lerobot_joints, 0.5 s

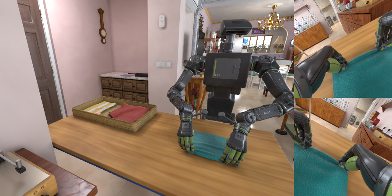R joints 38 23 -45 76 22 -41 41, 635 -108 821, 24 27 -93, 97 5 26, 0, tips 15 38 126, 21 48 125, 4 51 126, -13 48 122, -28 49 109. L joints 52 20 -69 72 19 -42 66, 634 40 820, 20 -26 -94, -98 4 -22, 0, tips 15 -39 126, 22 -52 126, 3 -52 127, -13 -48 122, -28 -50 109. Torso joints 445. Base. Camera 1284 -21 1295, -85 -44 -31, -46 89 -1
{"right_j1.pos": 37.7, "right_j2.pos": 22.6, "right_j3.pos": -44.7, "right_j4.pos": 76.3, "right_j5.pos": 21.7, "right_j6.pos": -40.9, "right_j7.pos": 41.5, "right_grip.pos": 0, "right_thumb_x.pos": 14.9, "right_thumb_y.pos": 38.2, "right_thumb_z.pos": 125.7, "right_index_x.pos": 21.0, "right_index_y.pos": 48.3, "right_index_z.pos": 125.0, "right_middle_x.pos": 3.5, "right_middle_y.pos": 51.4, "right_middle_z.pos": 126.4, "right_ring_x.pos": -12.8, "right_ring_y.pos": 47.7, "right_ring_z.pos": 122.0, "right_little_x.pos": -27.7, "right_little_y.pos": 49.4, "right_little_z.pos": 109.4, "left_j1.pos": 51.6, "left_j2.pos": 20.2, "left_j3.pos": -68.9, "left_j4.pos": 72.1, "left_j5.pos": 19.2, "left_j6.pos": -42.3, "left_j7.pos": 65.7, "left_grip.pos": 0, "left_thumb_x.pos": 15.0, "left_thumb_y.pos": -38.6, "left_thumb_z.pos": 125.7, "left_index_x.pos": 21.6, "left_index_y.pos": -51.7, "left_index_z.pos": 126.0, "left_middle_x.pos": 3.2, "left_middle_y.pos": -51.8, "left_middle_z.pos": 126.6, "left_ring_x.pos": -12.7, "left_ring_y.pos": -47.8, "left_ring_z.pos": 122.0, "left_little_x.pos": -28.2, "left_little_y.pos": -49.9, "left_little_z.pos": 109.2, "t1.pos": 445.0, "forward.pos": 0.0, "left.pos": 0.0, "turn_left.pos": 0.0}

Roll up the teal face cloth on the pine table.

{"right_j1.pos": 37.8, "right_j2.pos": 22.7, "right_j3.pos": -44.6, "right_j4.pos": 76.9, "right_j5.pos": 21.6, "right_j6.pos": -41.5, "right_j7.pos": 41.5, "right_grip.pos": 0, "right_thumb_x.pos": 16.0, "right_thumb_y.pos": 55.3, "right_thumb_z.pos": 120.0, "right_index_x.pos": 20.2, "right_index_y.pos": 41.0, "right_index_z.pos": 122.1, "right_middle_x.pos": 4.2, "right_middle_y.pos": 46.3, "right_middle_z.pos": 124.0, "right_ring_x.pos": -12.6, "right_ring_y.pos": 47.5, "right_ring_z.pos": 121.6, "right_little_x.pos": -27.5, "right_little_y.pos": 49.4, "right_little_z.pos": 109.3, "left_j1.pos": 51.6, "left_j2.pos": 20.4, "left_j3.pos": -68.8, "left_j4.pos": 72.6, "left_j5.pos": 18.7, "left_j6.pos": -42.6, "left_j7.pos": 65.8, "left_grip.pos": 0, "left_thumb_x.pos": 16.0, "left_thumb_y.pos": -55.1, "left_thumb_z.pos": 119.7, "left_index_x.pos": 20.6, "left_index_y.pos": -44.1, "left_index_z.pos": 122.9, "left_middle_x.pos": 4.3, "left_middle_y.pos": -46.7, "left_middle_z.pos": 123.7, "left_ring_x.pos": -12.6, "left_ring_y.pos": -48.0, "left_ring_z.pos": 121.8, "left_little_x.pos": -27.9, "left_little_y.pos": -49.4, "left_little_z.pos": 109.1, "t1.pos": 444.9, "forward.pos": 0.0, "left.pos": 0.0, "turn_left.pos": 0.0}
